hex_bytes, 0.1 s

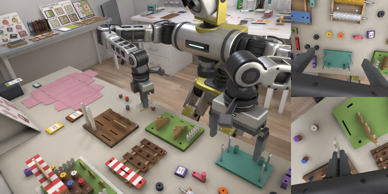R -63 519 759, 0 100 0, 47 0 -88, 4. L 177 420 401, 0 100 0, -63 0 78, 110. Base. Camera 617, -6 54 84, 99 12 0

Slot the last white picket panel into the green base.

8698758478027FE6E0FFF800800800800800800000800800800
